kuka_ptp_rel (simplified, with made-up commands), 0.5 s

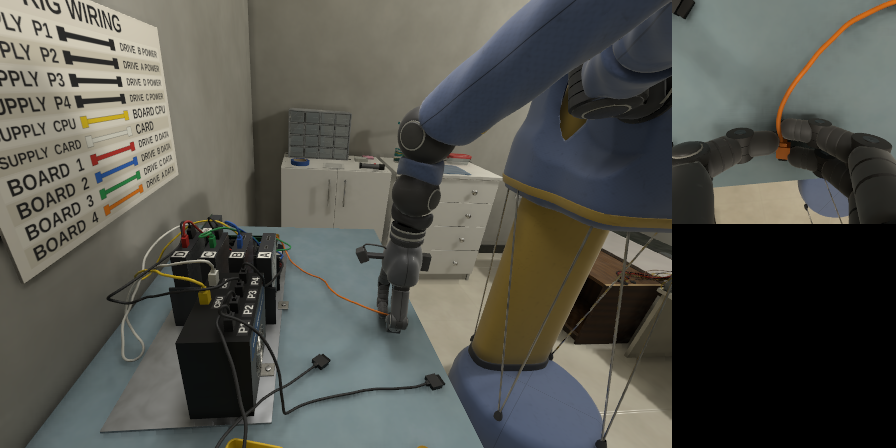R joints 115 25 119 122 44 0 -43, 325 -733 821, 0 -2 -100, -99 14 -1, 4, tips 0 -16 159, 15 5 160, -15 15 160. Torso joints 684. Base. Camera 787 -902 1231, -91 9 -41, 7 100 7

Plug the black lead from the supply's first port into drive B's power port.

PTP_REL {A1 -1.20, A2 0.22, A3 1.52, A4 -1.18, A5 -0.44, A6 -0.54, A7 1.20}
GRIP(0.0)
